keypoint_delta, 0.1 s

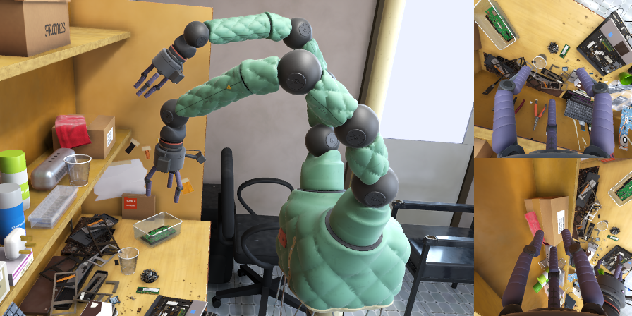R -276 268 1266, -67 74 2, 64 56 52, 35. L -166 517 1064, -10 99 8, 79 13 -61, 81. Camera 829, 3 35 94, 100 -8 0

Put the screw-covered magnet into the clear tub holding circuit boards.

R445527482495486472470478510 L493571508497501517491498488
